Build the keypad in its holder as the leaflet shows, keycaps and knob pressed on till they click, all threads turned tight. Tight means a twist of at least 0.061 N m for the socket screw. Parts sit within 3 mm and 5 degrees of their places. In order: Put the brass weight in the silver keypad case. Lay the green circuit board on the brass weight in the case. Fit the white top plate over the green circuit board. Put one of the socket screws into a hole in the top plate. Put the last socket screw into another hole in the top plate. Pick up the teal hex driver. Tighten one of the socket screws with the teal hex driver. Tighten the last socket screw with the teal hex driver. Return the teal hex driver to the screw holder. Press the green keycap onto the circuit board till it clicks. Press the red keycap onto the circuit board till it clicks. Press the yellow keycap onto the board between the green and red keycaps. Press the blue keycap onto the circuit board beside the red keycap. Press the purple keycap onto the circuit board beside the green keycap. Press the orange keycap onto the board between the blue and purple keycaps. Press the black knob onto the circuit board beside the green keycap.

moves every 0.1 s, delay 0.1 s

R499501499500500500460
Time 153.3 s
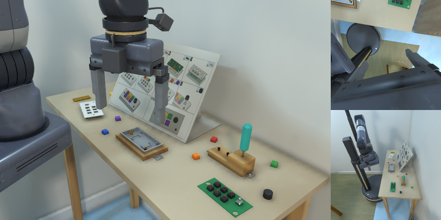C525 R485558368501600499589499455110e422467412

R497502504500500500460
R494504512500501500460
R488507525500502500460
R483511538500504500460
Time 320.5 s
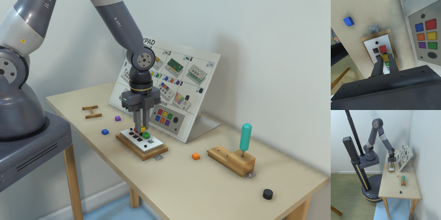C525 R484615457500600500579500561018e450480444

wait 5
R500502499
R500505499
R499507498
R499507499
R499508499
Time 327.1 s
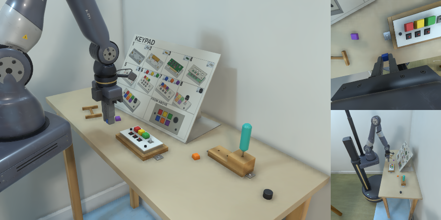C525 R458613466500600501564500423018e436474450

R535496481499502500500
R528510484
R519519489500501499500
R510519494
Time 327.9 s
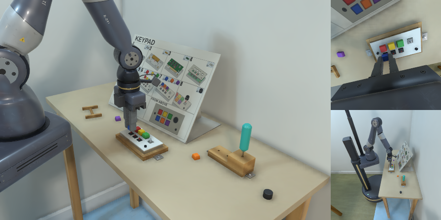C525 R475615458500600500561500421018e446478445

hold
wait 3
R499503499
R499505499
R499507499
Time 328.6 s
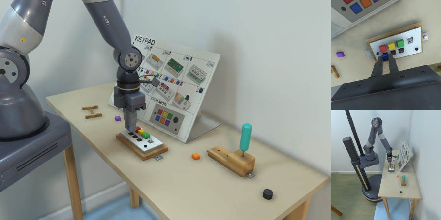C525 R475616458501600500561500421018e447478445

R499507499
R500508499
R500508499
R500508499
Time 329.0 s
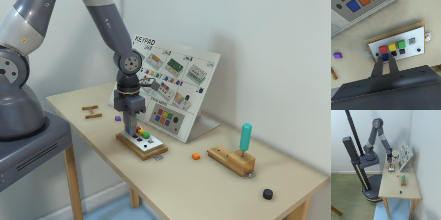C525 R475618458500600500561500421018e449480446

R500509499
R500510499
hold
hold
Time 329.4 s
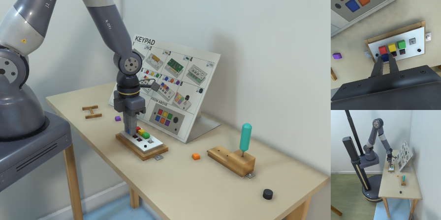C525 R475619458500600500561500421018e450480446

hold
R499504499
R499501499500500500510
R499501499500500500504
R499499499
R499493500
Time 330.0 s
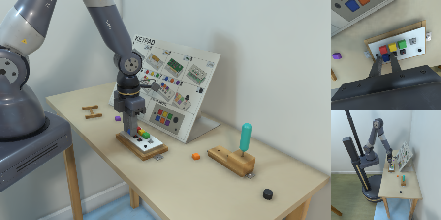C525 R475619458500600500561500421026e450481447

R498487503
R494481514500503500500
R489477526500505500512
R483483539500508500500
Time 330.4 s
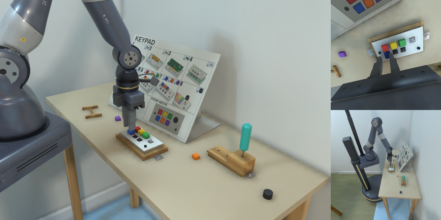C525 R474614460500600500560500420022e444477446

R479492547500510500500
R477499551500510500500
R478504549501510500500
R482513540501509501500
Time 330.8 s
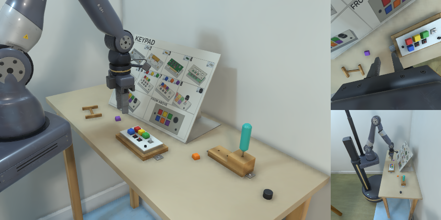C525 R465609480501600499548499412034e435475454

R487519529501506501500
R493519516501503500500
R497515506
R499508501500501500500
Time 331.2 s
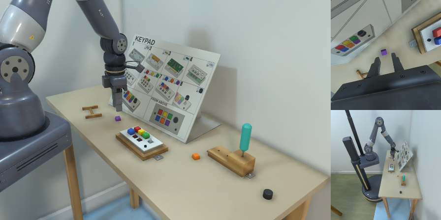C525 R459615494500600500540500408034e435480465

hold
hold
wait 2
R499506499
R499512500500501500500
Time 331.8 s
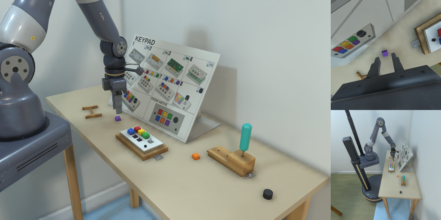C525 R459617494500600500539500408034e436481467

R499517501
R500518501501501500500
R500515500
R500509499
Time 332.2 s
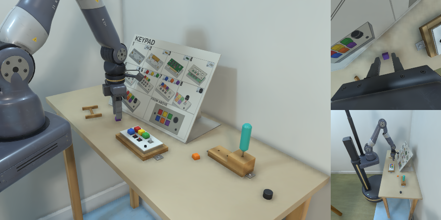C525 R459624495500600500538500408034e439486471

R499504499500500500500
hold
hold
R500500499500500500492
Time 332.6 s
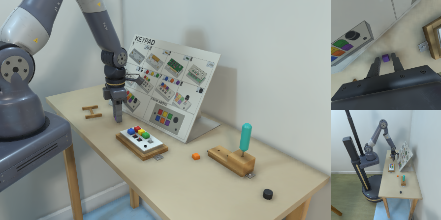C525 R459626495500600500538500407034e441487473

hold
hold
hold
R500500499500500500483
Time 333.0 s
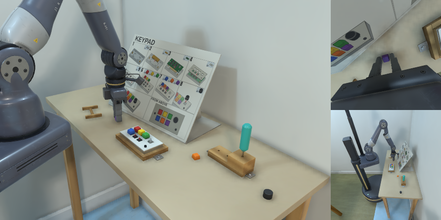C525 R459626495500600500538500407026e441487473

hold
hold
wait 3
R500494498
R501486496
